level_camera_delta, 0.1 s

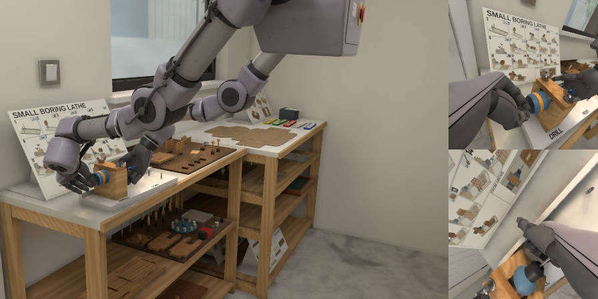R -340 420 1252, -57 31 -76, -17 86 48, 0, tips 64 95 80, 22 53 78, 5 53 81, -12 50 77, -29 47 67. L -370 405 1131, 44 71 54, 78 0 -63, 0, tips 13 -38 123, 21 -48 123, 5 -49 125, -11 -51 122, -29 -52 109. Base. Camera 493, 1 25 97, 100 -4 0

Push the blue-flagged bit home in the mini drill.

R496500494500500500500t500500500i500500500m500500500r500500500l500500500 L503500503500500500500t501497499i500496501m500500500r500500500
